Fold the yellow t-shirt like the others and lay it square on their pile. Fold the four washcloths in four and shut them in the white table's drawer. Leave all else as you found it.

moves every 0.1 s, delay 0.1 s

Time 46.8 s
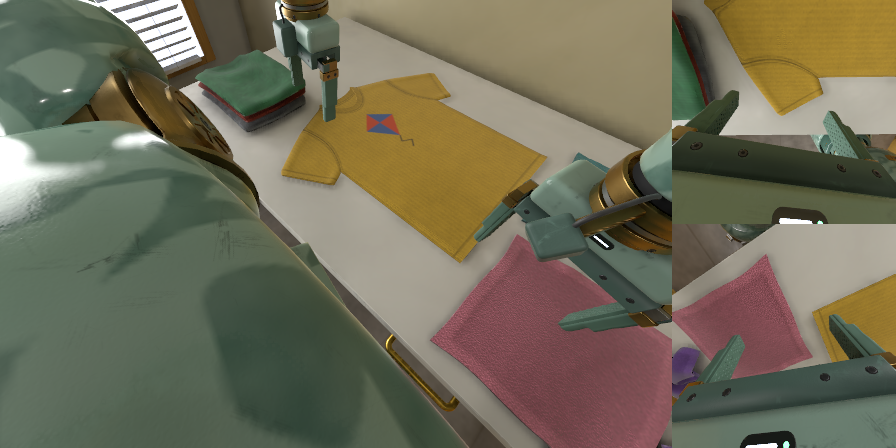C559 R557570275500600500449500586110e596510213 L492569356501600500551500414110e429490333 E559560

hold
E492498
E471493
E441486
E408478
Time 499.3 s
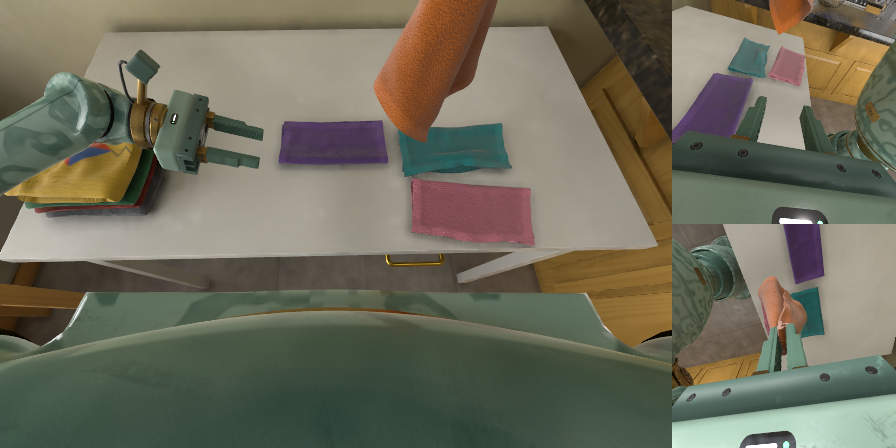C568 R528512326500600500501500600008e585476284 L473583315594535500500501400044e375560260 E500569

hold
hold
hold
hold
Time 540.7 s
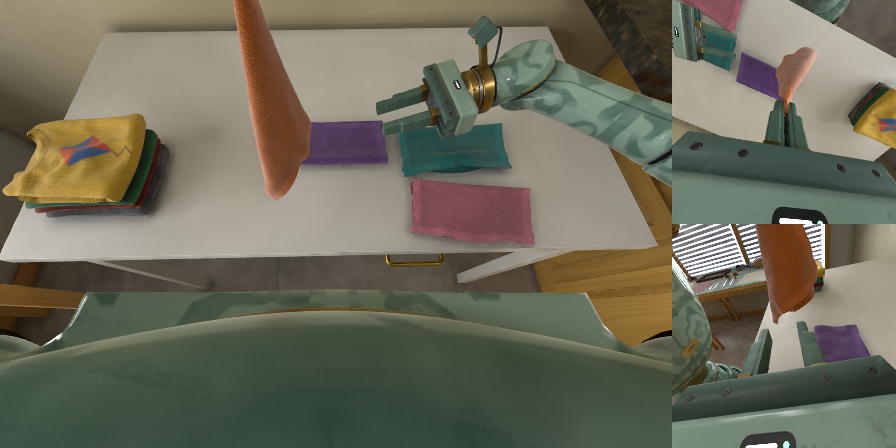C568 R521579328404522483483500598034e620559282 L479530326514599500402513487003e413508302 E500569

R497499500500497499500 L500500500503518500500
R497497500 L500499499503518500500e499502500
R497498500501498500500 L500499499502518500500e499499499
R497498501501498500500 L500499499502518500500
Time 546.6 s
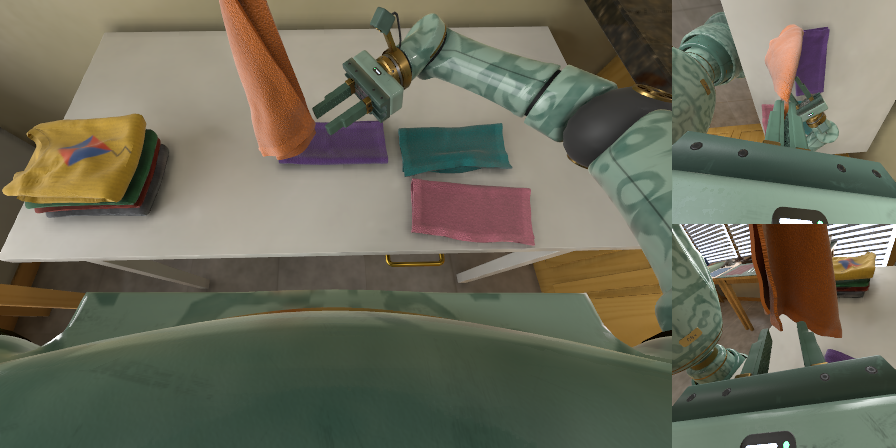C568 R497585331417522448447500585034e586560303 L479530327514599500531496595003e413510303 E500569

hold
hold
hold
hold
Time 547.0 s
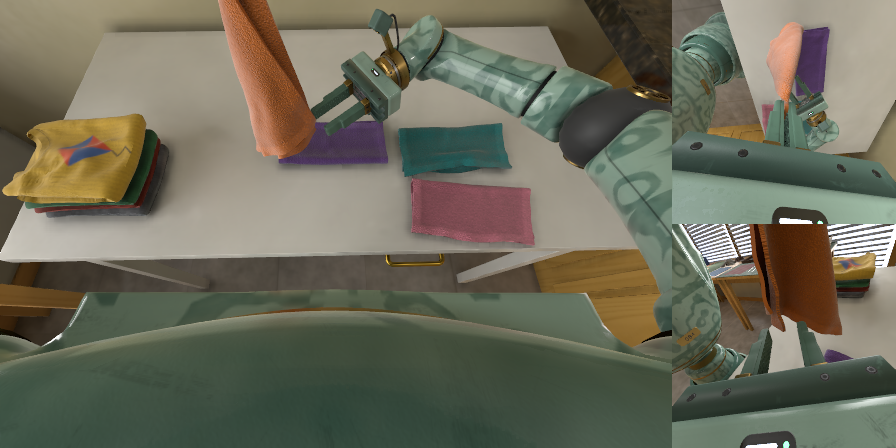C568 R496585331417522449447500585034e586560303 L479530326514599500531496595003e413510303 E500569

hold
R498499497
R497499494
R495499491500499499500
R493499490
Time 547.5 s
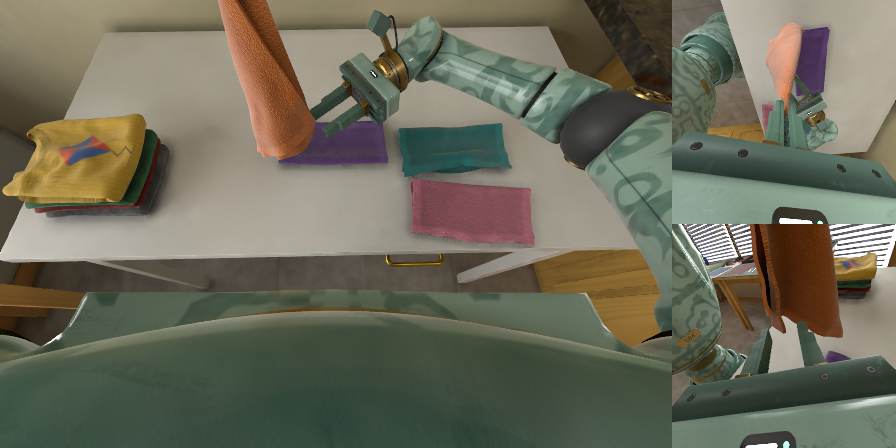C568 R495585329417522448447500585034e587561303 L479530326514599500531496595003e413510303 E500569

R491500490
R490501491
R492501494
R494501496
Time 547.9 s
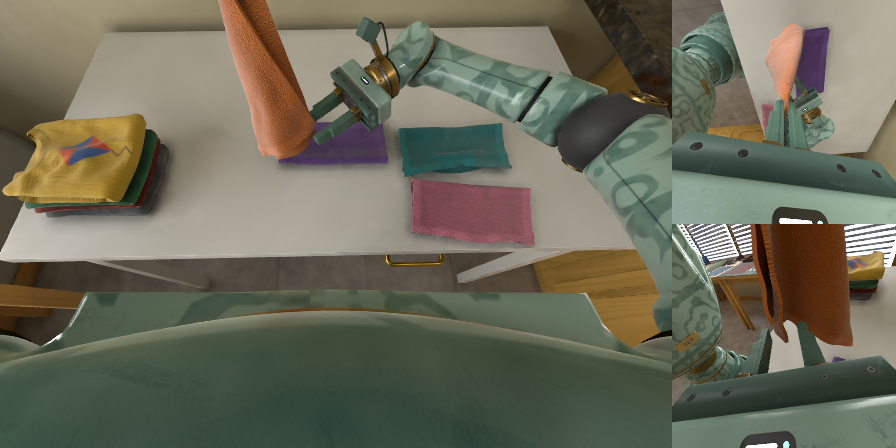C568 R491585326418523448446500584034e586562303 L479530326514599500531496595003e413510303 E500569

hold
hold
R500500499
hold
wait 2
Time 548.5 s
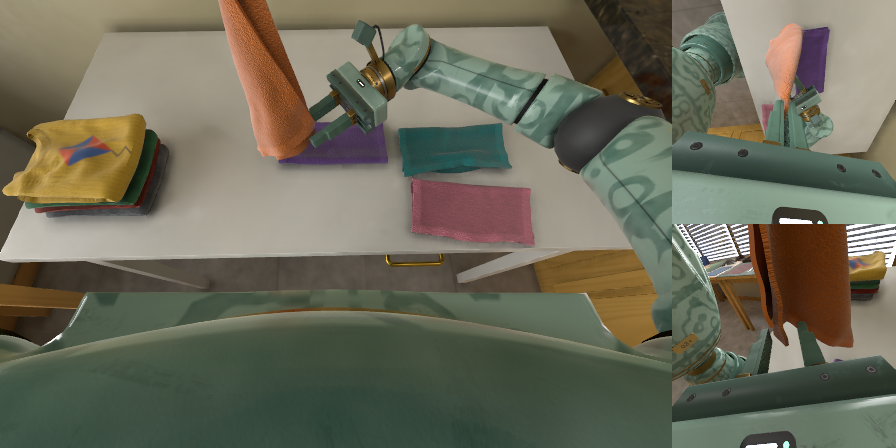C568 R491586325418523448447500584034e586562303 L479530326514599500531496595003e413510303 E500569

hold
hold
hold
R500499500500500500466
hold
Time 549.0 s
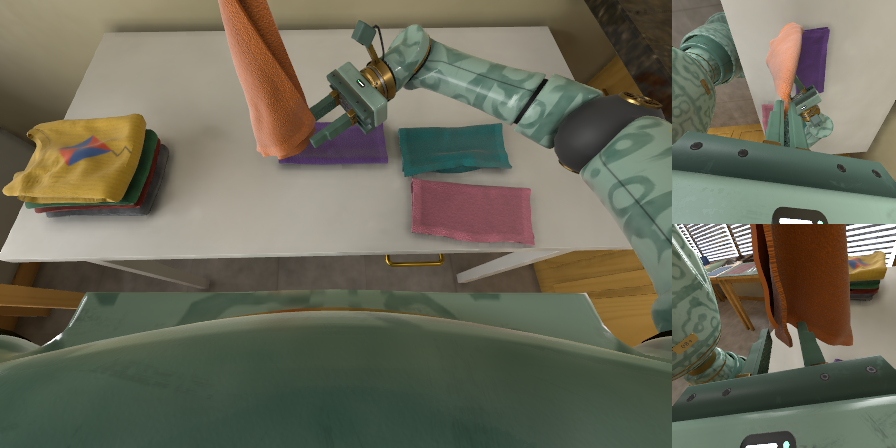C568 R491586325418523448446500584034e586562303 L479530326514599500531496595003e413510303 E500569

hold
R500500499
hold
hold
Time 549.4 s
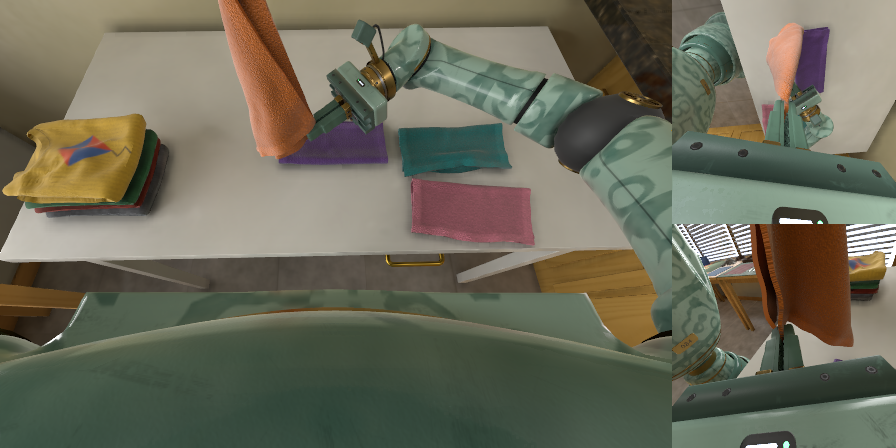C568 R491586325418523448447500585003e586562303 L479530326514599500531496595003e413510303 E500569

hold
hold
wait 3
R501499499 L500500499500500499500
R505497497501501497500 L500502498499499496500
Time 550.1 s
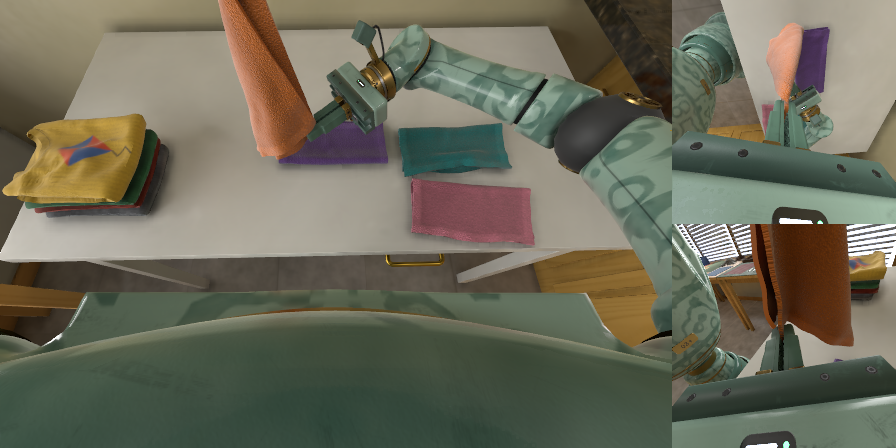C568 R491586325418523448447500585003e586562303 L479530326514599500531495595003e413510303 E500569

R510495496502503493500 L500504496498498493500
R517493494503504488500 L499506494498498489500
R521490491504505485500e531473496 L499508492498498486500
R522489490505506484500e531469495 L498509491497497485500e479529494
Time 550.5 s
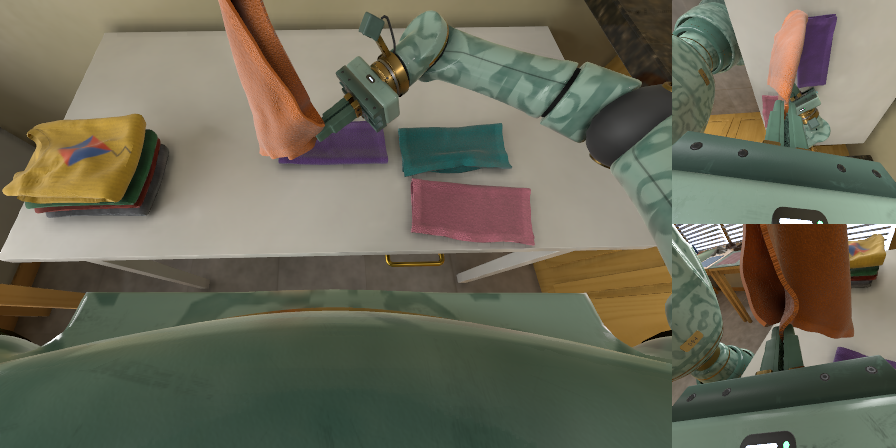C568 R497583323420538454452505588003e596555301 L479533324529596498528493596003e407519302 E500569

R523489490505506484500 L498510491496497485500
R523490490504505484500 L498510490497497485500e483536493
R522490489504505484500 L498509490497497485500e486542492
R521489489505505484500 L497509490497497485500e489544491
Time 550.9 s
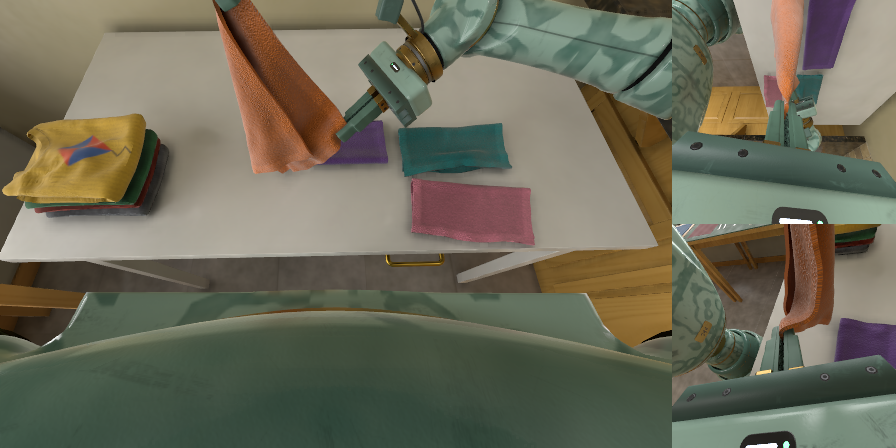C568 R506579318427558464462508592003e607542298 L478538320550587496522492597003e400534299 E500569

R522488489505505484500 L497509489497497484500e491546488
R522488489504506484500 L497511488496496484500e494547486
R520487489504506484500 L497510488496496485500e496547483
R520488488504505483500 L497511487497497485500e500547482
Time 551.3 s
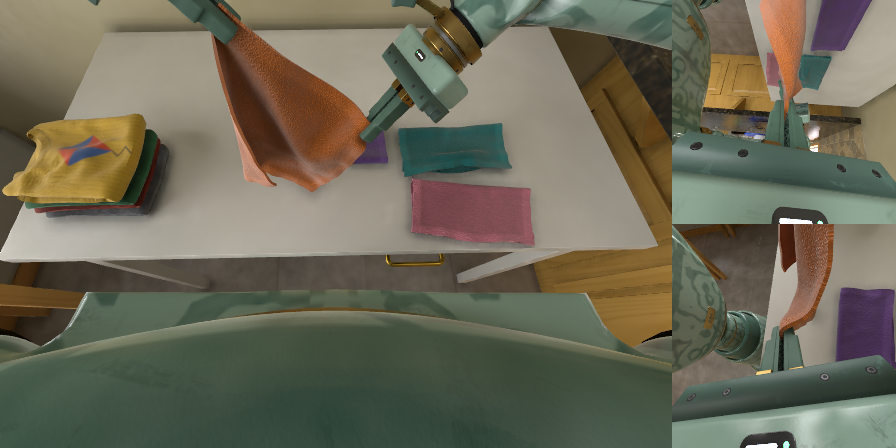C568 R516574314440576475472510596003e613530295 L477542316569573495515493599003e397555293 E500569

R520487489504505483500 L496511487497497485500e504548479
R519486489504506484500 L497512487496497485500e508549476
R518485488505506484500 L497513487497497485500e513549474
R516485488505505484500 L498513487497497485500e518549472
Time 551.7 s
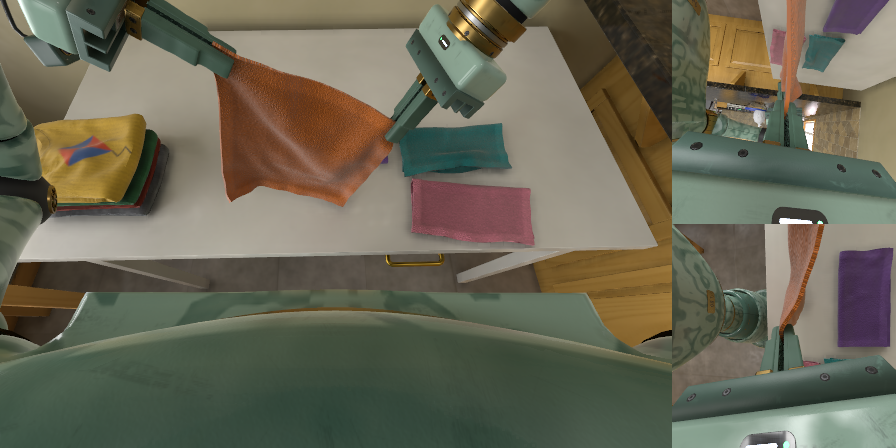C568 R524568309459590485483509598003e614518292 L476547310583555495510494599003e400576283 E500569

R515486489504505483500 L498512487497497485500e522546471
R513487489504506483500 L498512487497497486500e523541468
R512487489505506484500 L499512487496497486500e526538466
R512487489505505484500 L499511486496497485500e532536465
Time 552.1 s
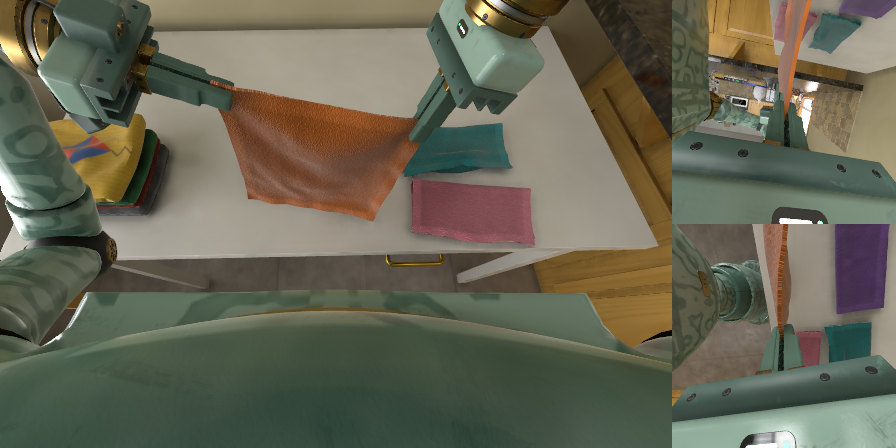C568 R530562304480598494493505600003e611506290 L476552305594535497504497600003e410594269 E500569

R511489489504505484500 L499510487497496486500e536532466
R507491491503504487500 L500508490498497489500e531523473
R505493494502503491500 L500505493498499493500e522513482
R503497497 L499503496499500496500e511506491
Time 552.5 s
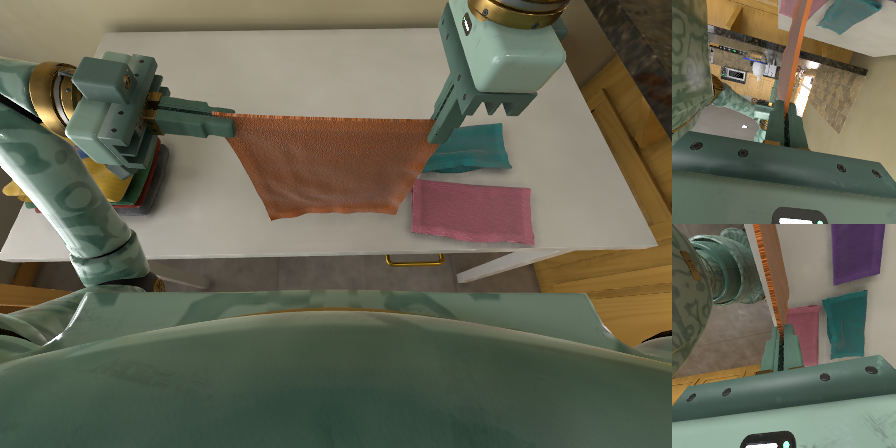C568 R533559301499600500500500600003e605497290 L476555301598518500500500600003e423605257 E500569

hold
R501500499
hold
hold
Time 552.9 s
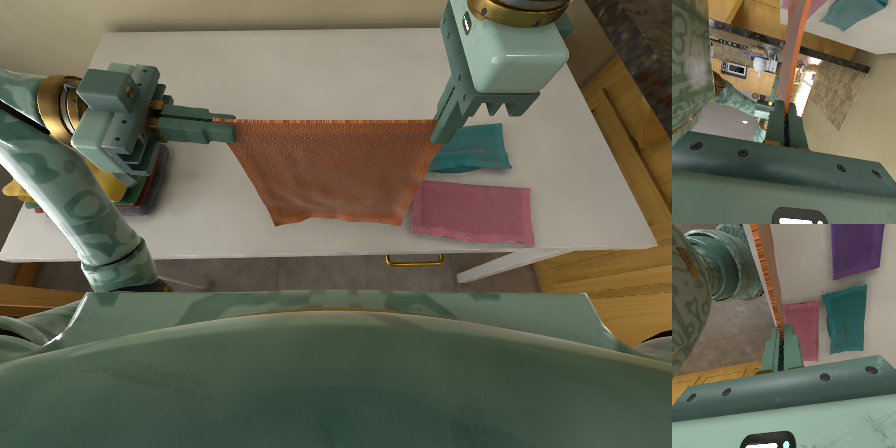C568 R533558300500600500500500600003e605496290 L476556300599517500500500600003e424605256 E500569

hold
hold
hold
hold
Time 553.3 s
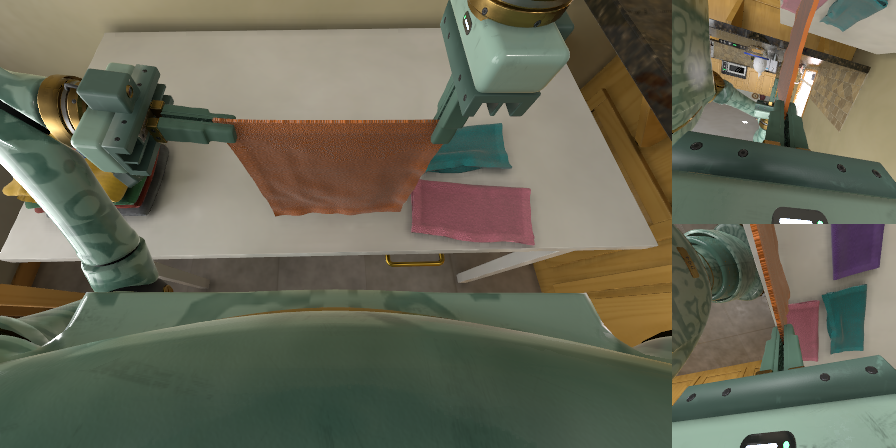C568 R533558300500600500500500600003e605496290 L476556300599517500500500600003e424605256 E500569

hold
hold
hold
hold
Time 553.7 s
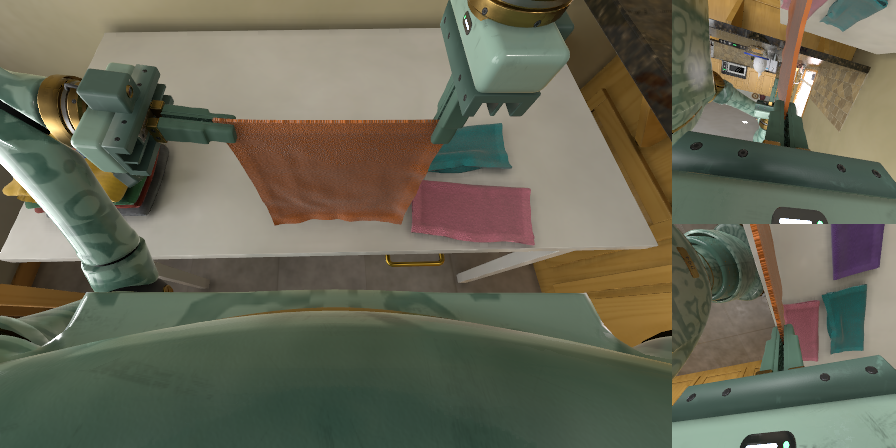C568 R533558300500600500500500600003e605496290 L476556300599517500500500600003e424605256 E500569

hold
hold
hold
hold
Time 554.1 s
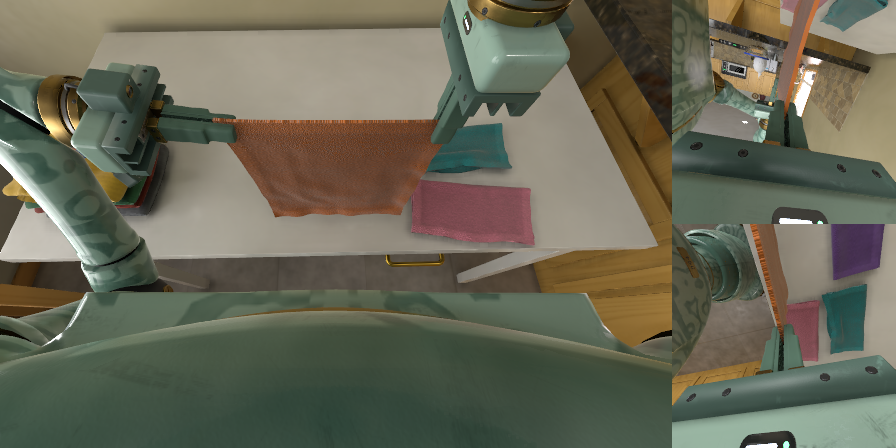C568 R533558300500600500500500600003e605496290 L476556300599517500500500600003e424605256 E500569

hold
hold
hold
hold
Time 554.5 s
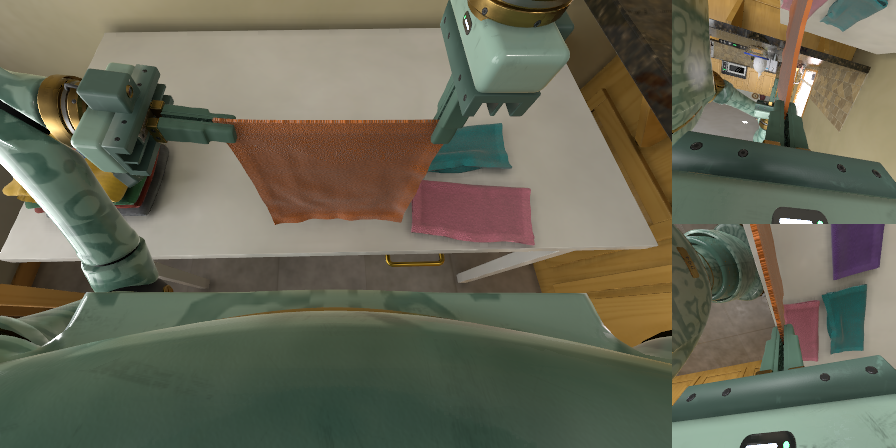C568 R533558300500600500500500600003e605496290 L476556300599517500500500600003e424605256 E500569

hold
hold
hold
hold
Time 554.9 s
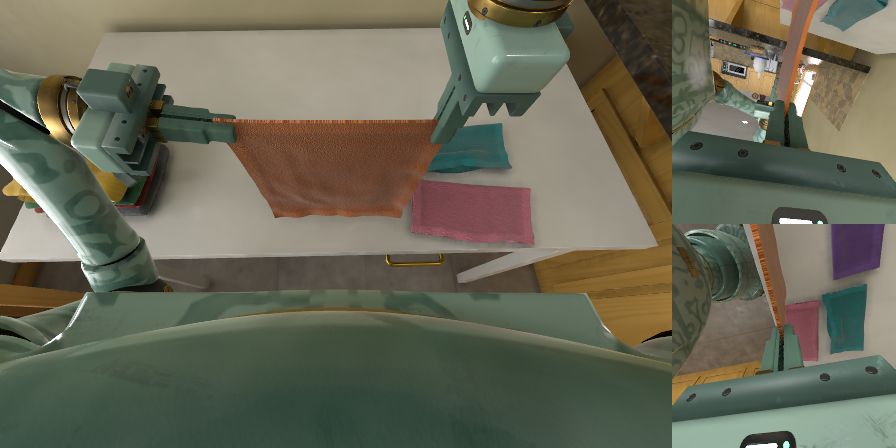C568 R533558300500600500500500600003e605496290 L476556300599517500500500600003e424605256 E500569

hold
hold
hold
hold
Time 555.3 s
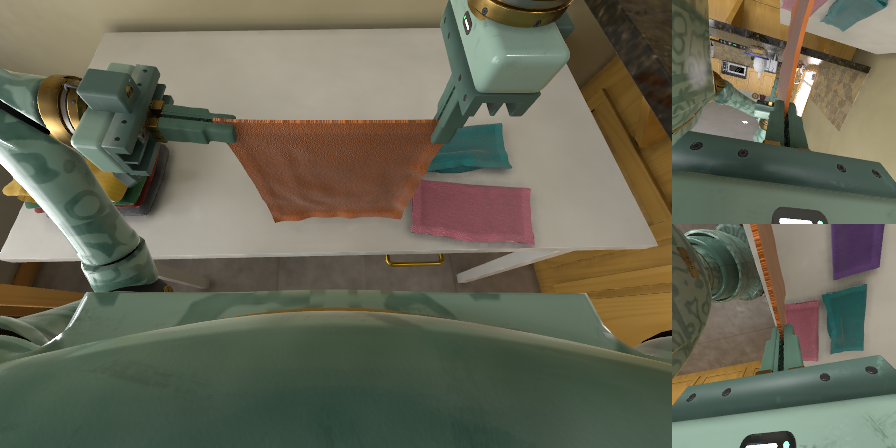C568 R533558300500600500500500600003e605496290 L476556300599517500500500600003e424605256 E500569

hold
hold
hold
hold
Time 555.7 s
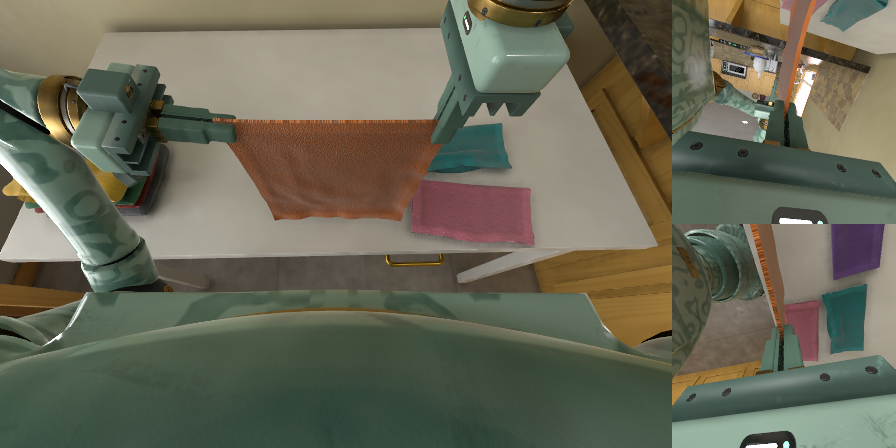C568 R533558300500600500500500600003e605496290 L476556300599517500500500600003e424605256 E500569

hold
hold
hold
hold
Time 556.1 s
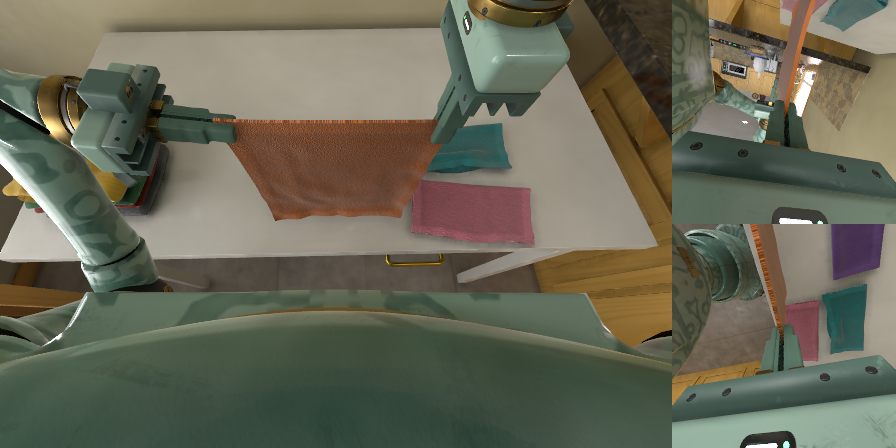C568 R533558300500600500500500600003e605496290 L476556300599517500500500600003e424605256 E500569

hold
hold
hold
hold
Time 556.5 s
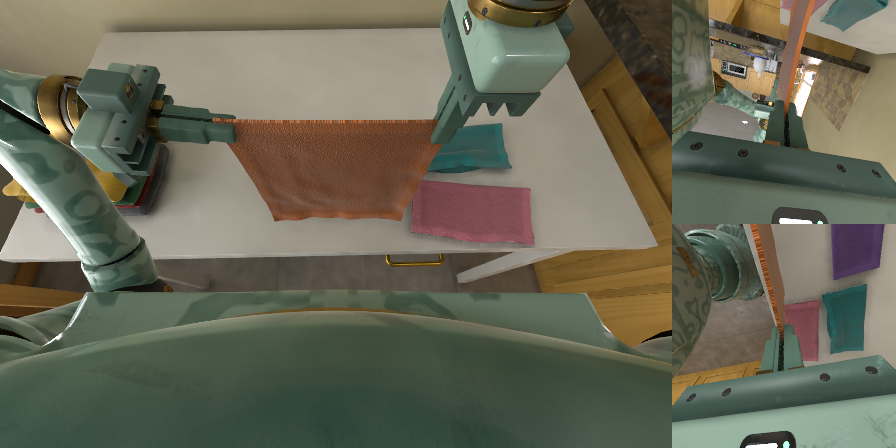C568 R533558300500600500500500600003e605496290 L476556300599517500500500600003e424605256 E500569

hold
hold
hold
hold
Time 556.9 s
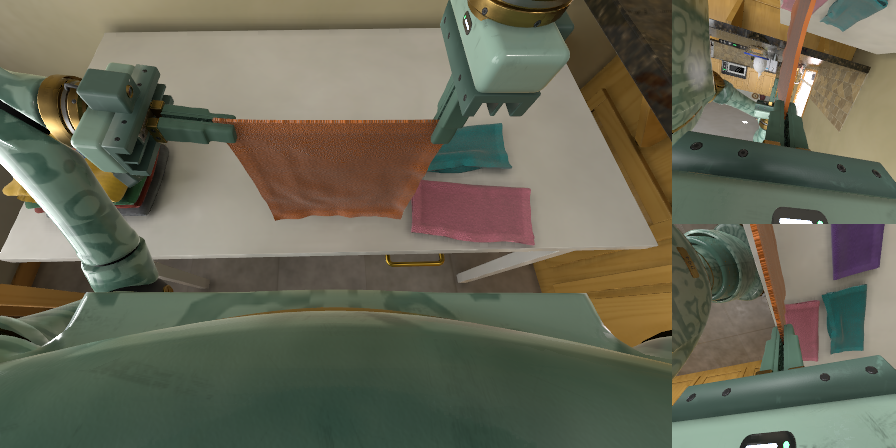C568 R533558300500600500500500600003e605496290 L476556300599517500500500600003e424605256 E500569

hold
hold
R500501509 L500499510499500501500
R500501519 L500499521498500501500
R500502531500500499500 L500501533496499502500
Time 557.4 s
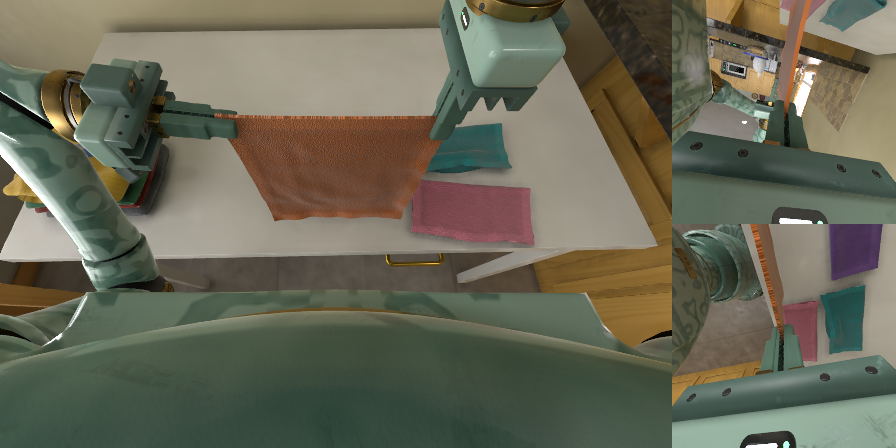C568 R533558304500600499500501600003e604497291 L476556304599517499500502600003e424604260 E500569

R500502539 L500501541496499502500e503489530
R501502542 L499501544496499502500e513487534
R501502543 L500502545495499502500e514486532
R501503544 L501502545495499502500e509484530
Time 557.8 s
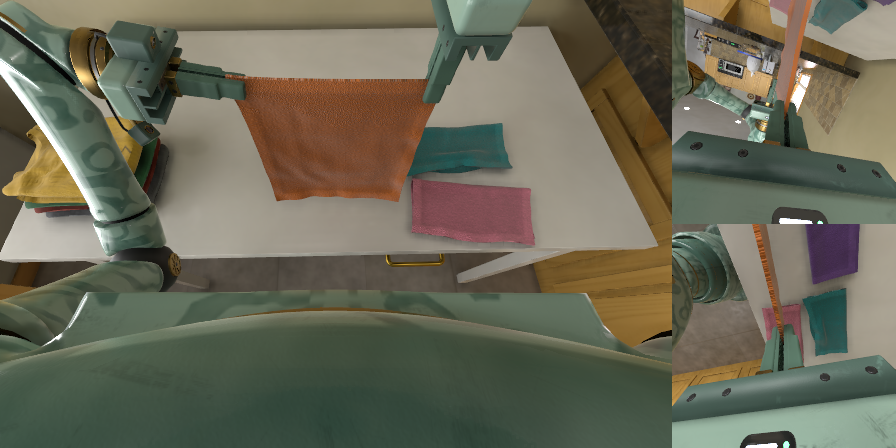C568 R533559321501600499500501600003e599498294 L476557322598519499499508600003e428599272 E500569

R500504545 L500503544496499502500
R500505545 L499504544496498502500
R501507541 L500506541495498502500
R501512525 L500511525495498501500
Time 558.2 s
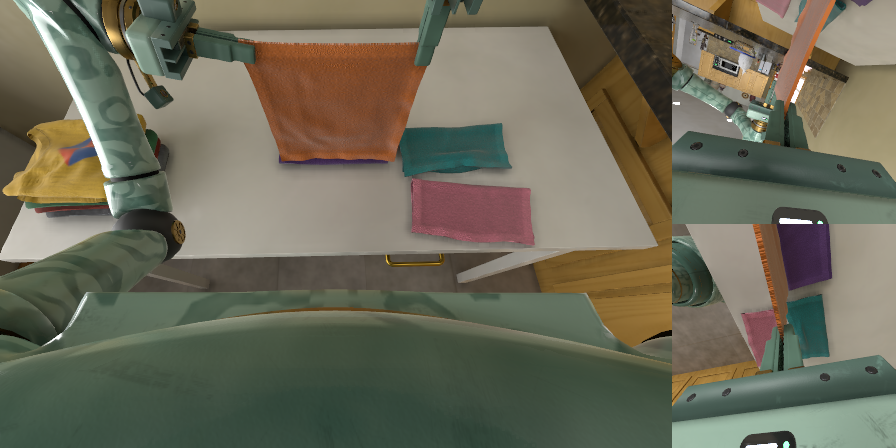C568 R533561339501600499500501600003e592500299 L476559340598521499498515599003e431592283 E500569

R501517506 L499516505496498501500
R500519483 L499518483497498501500
R500519467 L499518467498499501500e498521471
R500520461 L499519461496500502500e497521466
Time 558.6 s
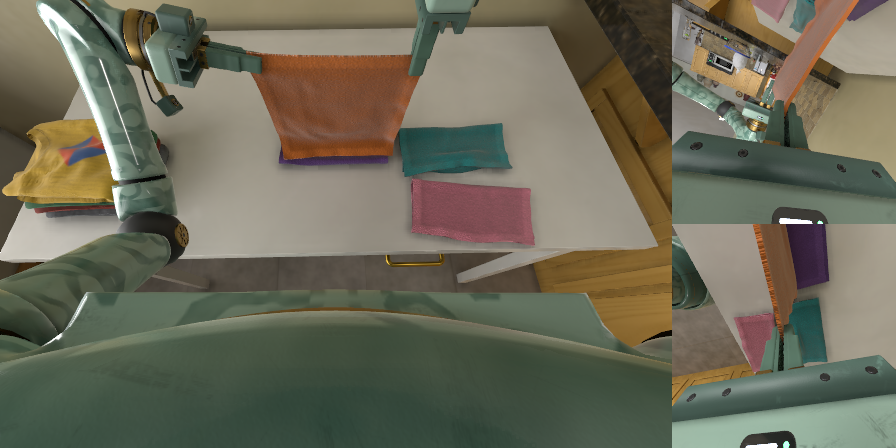C568 R533569335501600500500500600003e595504299 L476566336598521501495520598003e431597276 E500569

R501522461 L499521462494500503500
R501524462 L498524463493499504500
R500524462 L498525463492498504500
R500525463 L499525464491498504500
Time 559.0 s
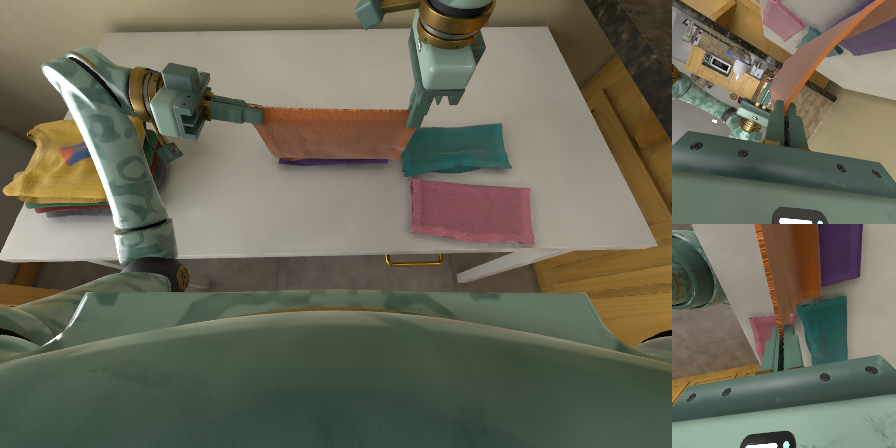C568 R533579319500600500500500600003e600508298 L476577320597526501491529595003e429605260 E500569

R500526464 L499526465492499504500
R501527465 L499528465495500503500
R501528465e501513503 L499528465498500502500e507509457
R500530466e498514505 L499529466e512507458
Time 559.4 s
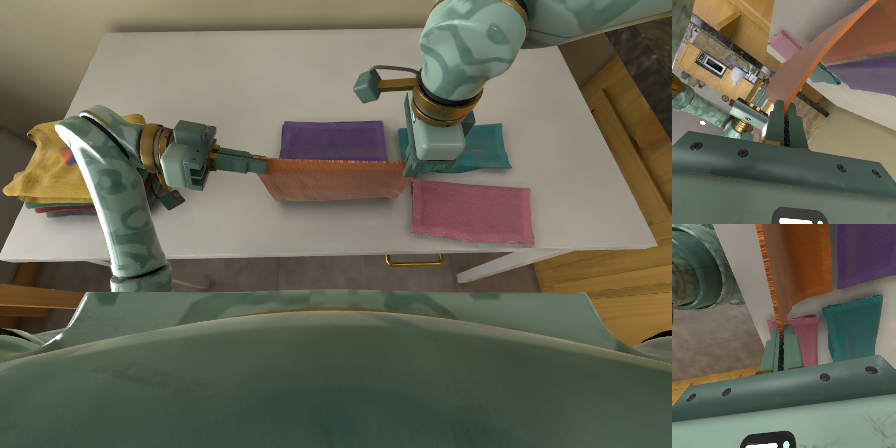C568 R533590304500600500500500600003e602514300 L476588306596529501489535593003e430609242 E500569

R500530468 L499530469e512504459
R500524475 L499525476499501501500e511501469
R501517483 L499517483e511500480
R501509491 L499509491
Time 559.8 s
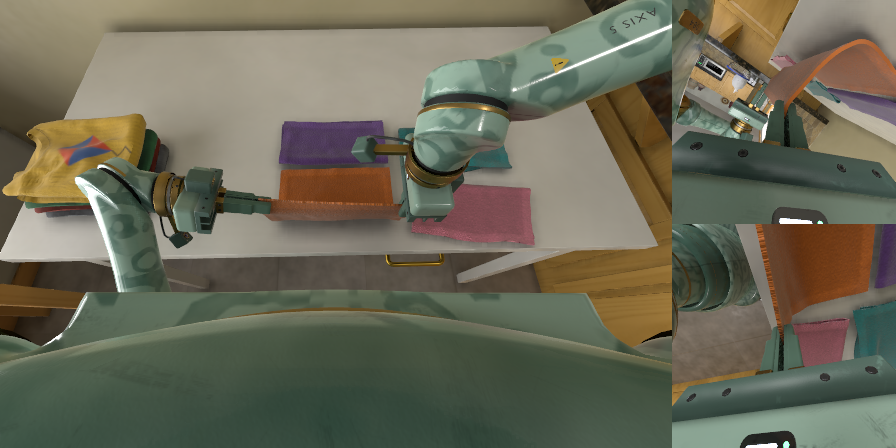C568 R533601294501600500500500600003e600520302 L476598295596529500489536593003e436610228 E500569

R501504497
hold
hold
R501500505498500500500 L500500506498499501500
